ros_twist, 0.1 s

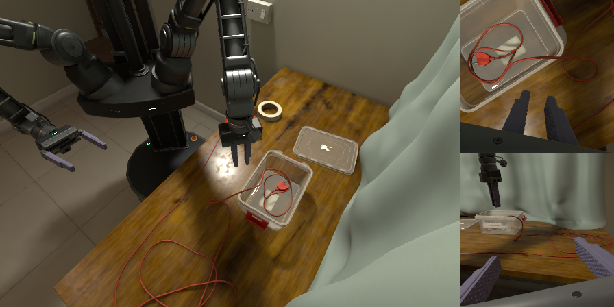R 409 -127 158, 57 81 -12, 81 -54 23, 110. L 512 358 173, 11 4 -99, 6 -100 -4, 24. Camera 895 267 742, -59 9 -80, 15 99 0

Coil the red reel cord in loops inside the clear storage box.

right_twist: {linear: {x: 0.000, y: 0.000, z: 0.000}, angular: {x: 0.00, y: 0.00, z: 0.00}}
right_gripper: {position: 0.110}
left_twist: {linear: {x: 0.039, y: -0.082, z: -0.045}, angular: {x: 0.18, y: 0.05, z: -1.96}}
left_gripper: {position: 0.024}
